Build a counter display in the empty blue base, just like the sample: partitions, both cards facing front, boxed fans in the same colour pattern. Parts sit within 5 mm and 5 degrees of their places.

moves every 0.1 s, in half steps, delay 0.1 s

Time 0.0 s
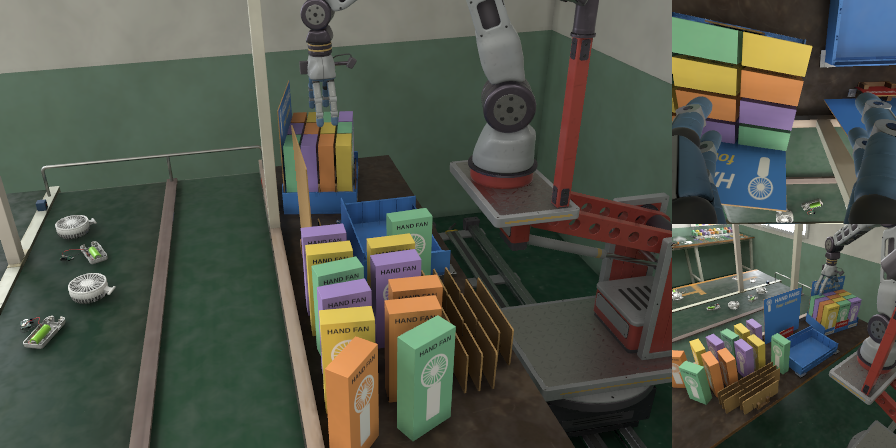C528 R489640658500600500516500401126t518426647i518574647m482574647r482426647e572532647

hold
B500498503
B500494511
B500488521
B500482533
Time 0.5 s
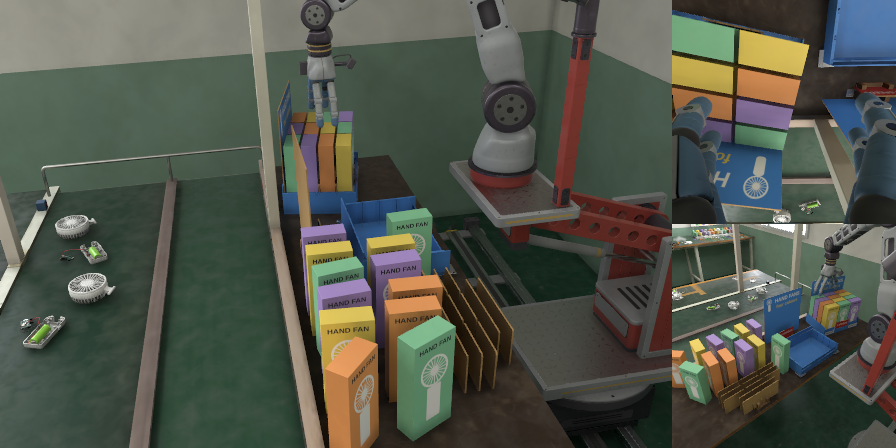C528 R489640655500600500519500402126t518426647i518574647m482574647r482426647e572532646

B499475543
B498469553
B497464561
B495460568
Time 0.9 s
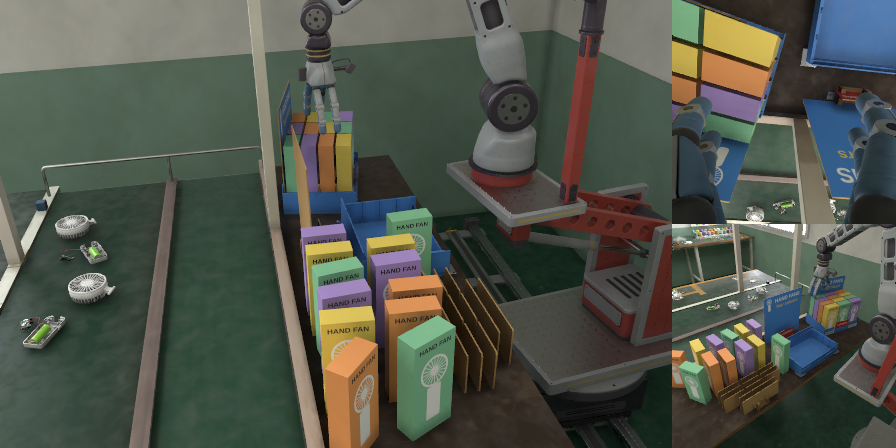C528 R489640639500600500533500406126t518426647i518574647m482574647r482426647e573532643

B492456574
B489453578
B486452581
B484452583
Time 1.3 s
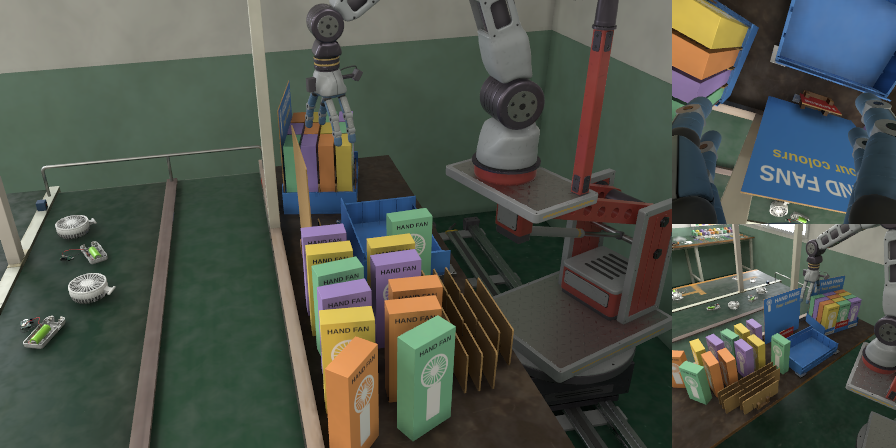C528 R497640618500600500553500415126t518426647i518574647m482574647r482426647e578532640

B481453583
B478456581
B476459577
B476463573
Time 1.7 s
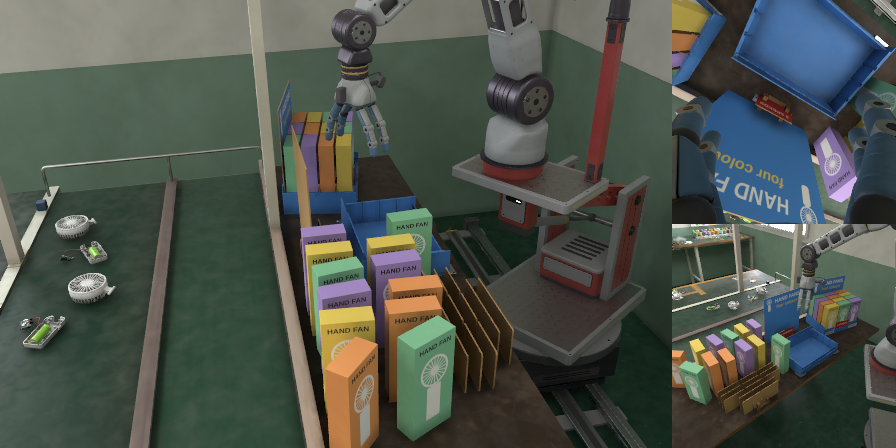C528 R514640599500600500572500430126t518426647i518574647m482574647r482426647e588532640

B476468567
B478473559
B481478550
B484484541
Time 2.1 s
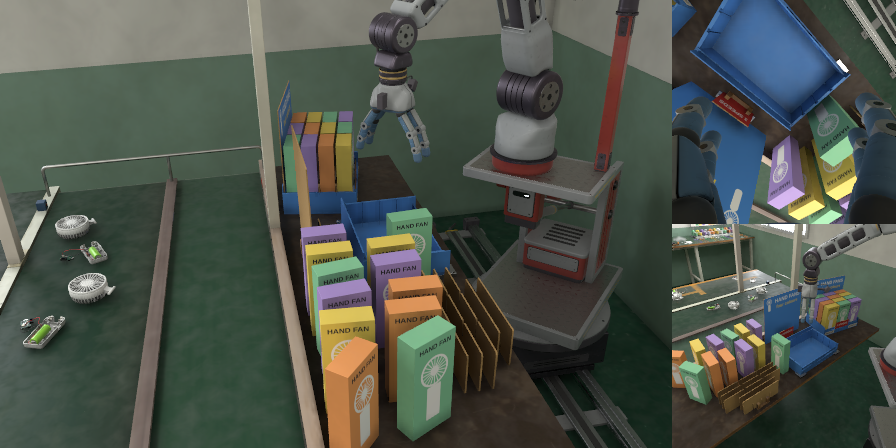C528 R533640589500600500583500444126t518426647i518574647m482574647r482426647e599532642

B487489531
B491492520
B496496509
hold
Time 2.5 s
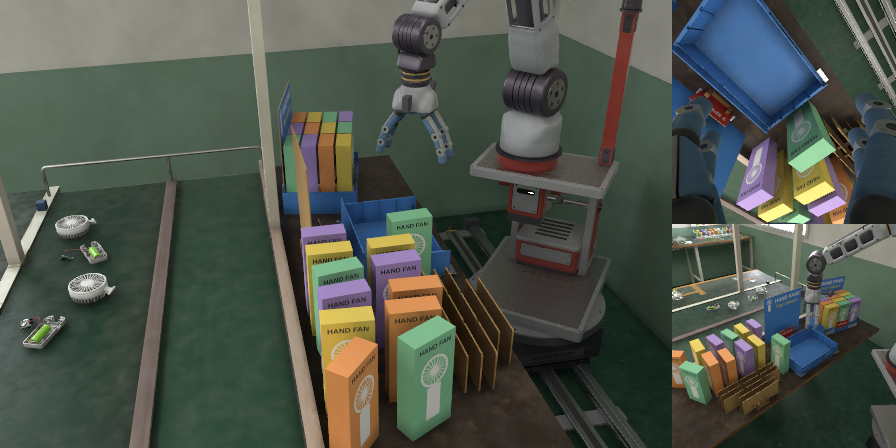C528 R542640586500600500586500450126t518426647i518574647m482574647r482426647e603532643

hold
hold
hold
R506508473498510500500t500503500i500497500m500497500r500503500
R514516447496522500500t500506500i500494500m500494500r500506500
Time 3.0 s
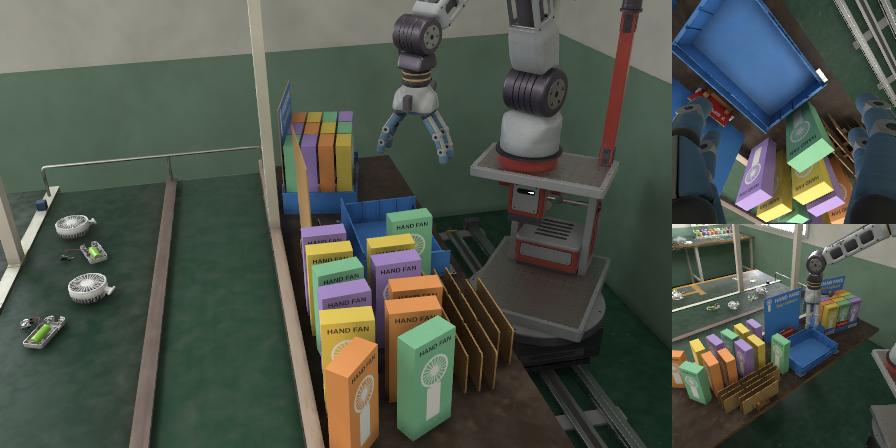C528 R542640586500600500586500449126t518426647i518574647m482574647r482426647e603532642

R518524426496532500500t500509500i500491500m500491500r500509500
R518524424494536500500t500510500i500490500m500490500r500510500
R517522432494538502500t500509500i500490500m500490500r500510500
R514516447492538503500t500507500i500490500m500490500r500510500
